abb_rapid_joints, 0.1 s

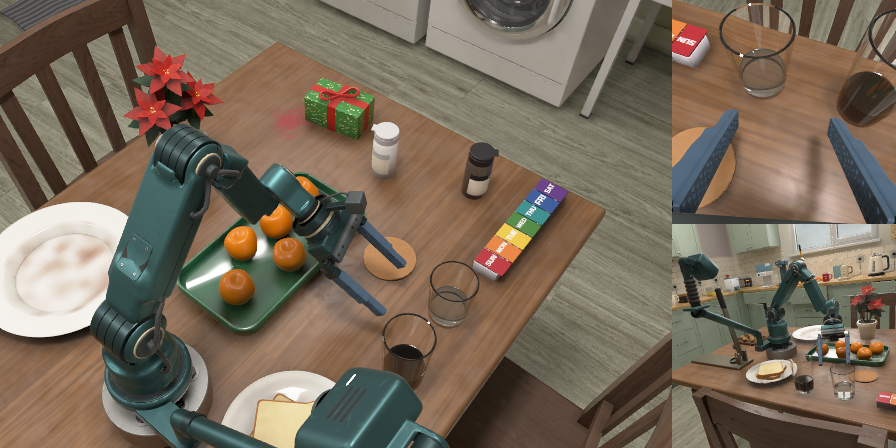R joints -1 32 126 -86 45 -28, 326 -162 72, 23 -70 -68, -96 -28 -4, 80. Camera -170 -455 917, 49 39 -78, 63 -78 0
MoveAbsJ [-0.6,32.3,125.7,-85.9,44.5,-27.9], vmax, fine, tool0;
g_MoveTo 80.0;

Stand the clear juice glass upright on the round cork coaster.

MoveAbsJ [-4.2,25.9,134.8,-78.3,49.8,-23.2], vmax, fine, tool0;
